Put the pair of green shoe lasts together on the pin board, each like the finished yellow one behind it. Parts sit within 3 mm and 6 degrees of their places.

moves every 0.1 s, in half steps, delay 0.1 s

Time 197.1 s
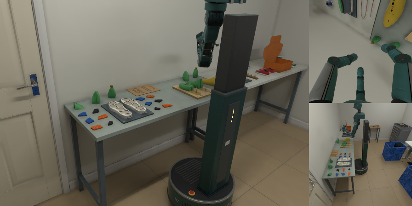C524 R621605791515565574412543480065t500482653i561535654m471517655e596609688

Ri506504499m507496499 B484500521
R501498498i505503499m507496499 B472499540
Rm507496499 B462498559
R503494489m507496499 B454496571
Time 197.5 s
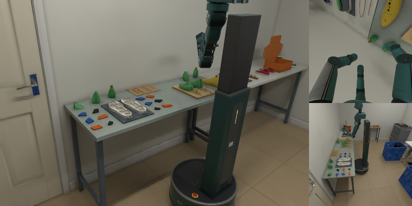C524 R615605784509565575414543473064t500482653i568539653m479512654e599609679

R500496494m506497499 B448495579
B444494582
B442494581
B443494579
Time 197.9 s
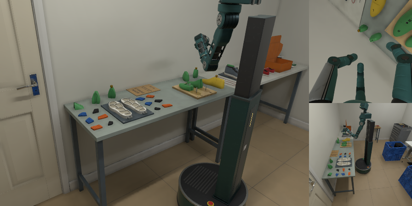C524 R597605764493565576422543455060t500482653i568539652m484509653e605609659

B448495572
B454495562
B462496549
R497504505 B472497535
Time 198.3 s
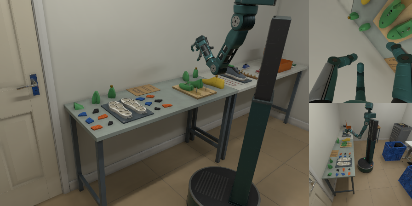C524 R588604745478565573431543441060t500482653i568539652m485509653e614609643

B483497518
R497504505 B495498507
R497502505 B504498509
B511498523
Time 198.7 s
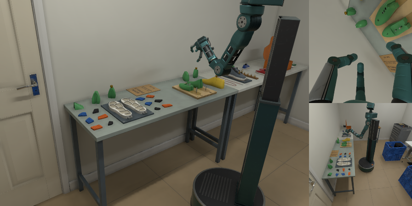C524 R586604741475565572434543439060t500482653i568539652m485509653e616609640

R492502500 B516498541
B520499556
B524500569
R497500497 B528500578
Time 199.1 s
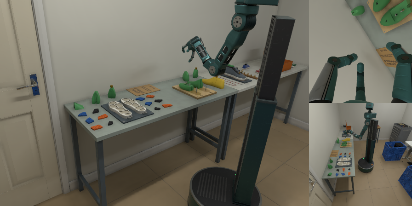C524 R556604733465565567444543429060t500482653i568539652m485509653e604609638

B530501583
B531501588
R498500499 B531502588
B530502585
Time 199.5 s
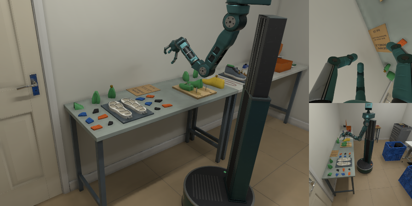C524 R522605716453565559458543420060t500482653i568539652m485509653e585609631

B528501578
B524501567
B519501556
R505498503 B514501542
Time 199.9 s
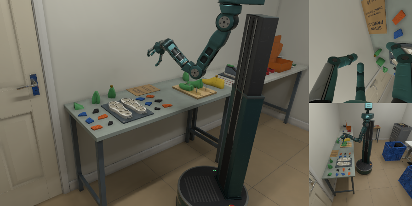C524 R494605693443565550474543414060t500482653i568539652m485509653e572609621

B508500524
R506498505 B505500510
B508500504
B518500505
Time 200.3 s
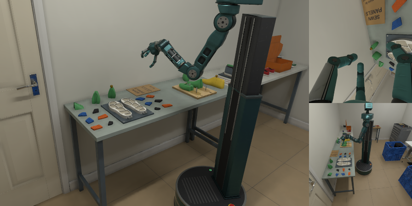C524 R488604687440565547477543413060t500482653i568539652m485509653e568609619

B529500512
B538501521
B547502528
B554502530
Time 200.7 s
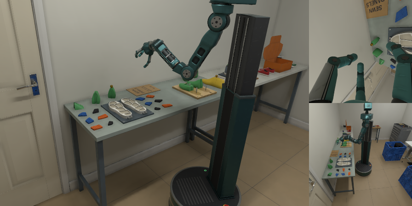C524 R470604680438565545481543412060t500482653i568539652m485509653e553609614

B560503530
B565503533
R499500498 B568503533
B570503532
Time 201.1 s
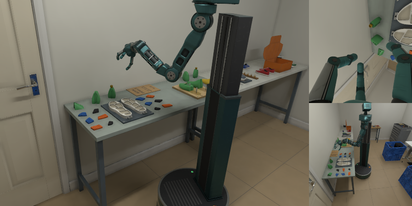C524 R434604658434565538490543410060t500482653i568539652m485509653e526609602

B571504532
B570503531
B567503528
B562503525
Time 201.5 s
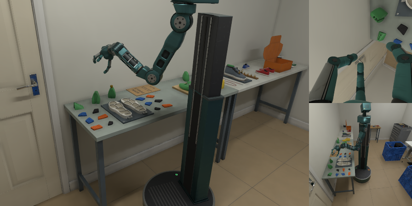C524 R404605636432565533497543410060t500482653i568539652m485509653e498609587

B557503524
B550502519
B542502515
R503498503 B533502512
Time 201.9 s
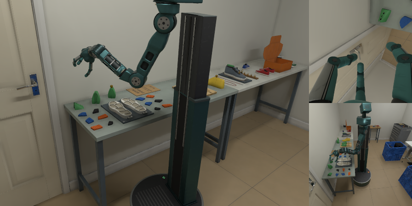C524 R379605615430565528504543410060t500482653i568539652m485509653e479609575

R506498505 B524501508
B514501503
hold
hold
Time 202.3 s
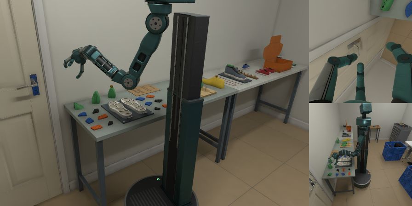C524 R375605612429565527505543410060t500482653i568539652m485509653e472609571

hold
hold
hold
hold
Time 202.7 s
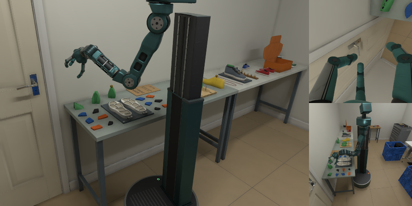C524 R376604613429565527505543410060t500482653i568539652m485509653e473609571

hold
hold
hold
R502502499 B500500500
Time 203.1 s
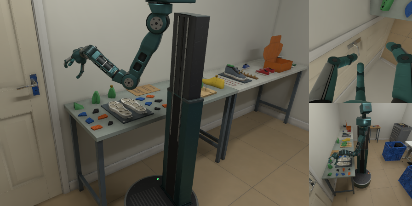C524 R375605612429565527505543410060t500482653i568539652m485509653e473609571

R500510500e500510500
R498524499e500524500
R498536501e500536500
R500546500e502542499
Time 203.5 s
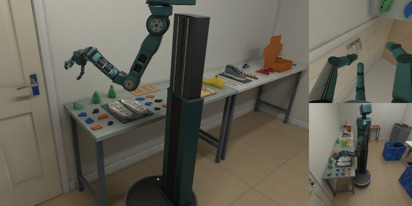C524 R375611612429565527505543410060t500482653i568539652m485509653e473613571

R502552499e506546498
R502548499e504544499
R500542500e500542500
R498540501e498542501
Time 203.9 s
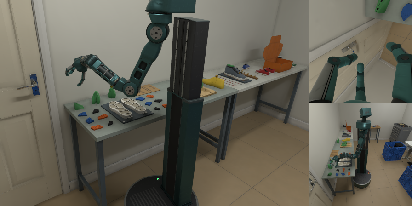C524 R375620612429565527505543410060t500482653i568539652m485509653e474623570

R498542501e498544501
R500544500e500544500
R502542499e500544500
R502542499e500544500
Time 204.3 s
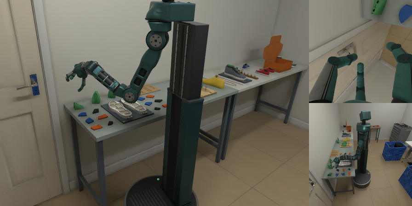C524 R375629612429565527505543410060t500482653i568539652m485509653e473632571

R500542500e500542500
R500542500e500542500
R500540500e498542501
R500534500e496542501
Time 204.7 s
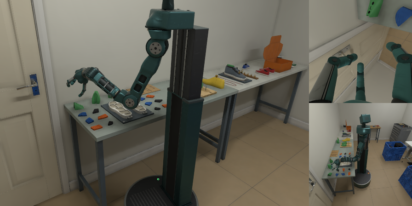C524 R375638612429565527505543410060t500482653i568539652m485509653e473641571

R500520500e494532502
R500508500
hold
hold
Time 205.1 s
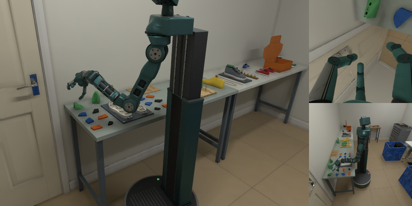C524 R375640612429565527505543410060t500482653i568539652m485509653e472645571

hold
hold
R494516514515496493500
R486532529529490485500
R478546546539484478500
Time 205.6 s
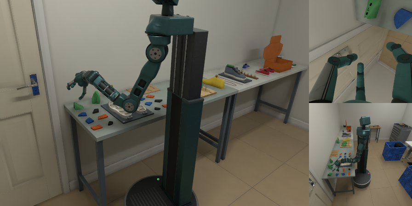C524 R374644615431566531510551415060t500482653i568539652m485509653e473645571

R473556556546480473500
R471564563550478470500
R468568568549476468500
R470566566548476467500
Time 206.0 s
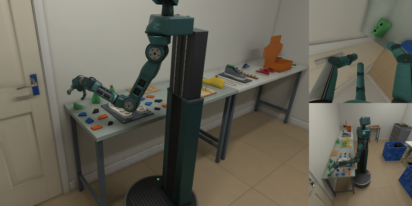C524 R369655626439567543532570436060t500482653i568539652m485509653e471644575

R472560561547480463500
R478548546541488464500
R484536530535496471500
R490530516523498480500
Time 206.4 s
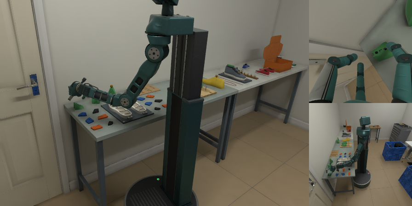C524 R364666638450565557557574464060t500482653i568539652m485509653e465640578

R495526506512500490500
R499514502505500496500
hold
R500500500
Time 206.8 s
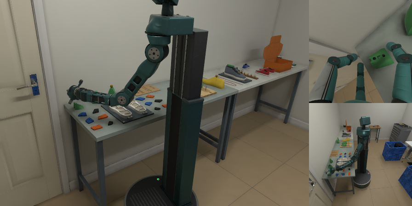C524 R363671640455563563562573471060t500482653i568539652m485509653e463639579

hold
hold
R504512501
R506524500
R509532502
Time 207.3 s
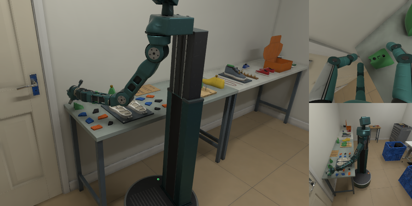C524 R364672640455563563562573471060t500482653i568539652m485509653e463639579

R509534502
R507538502498500499500
R504536501
R502532501500502500500
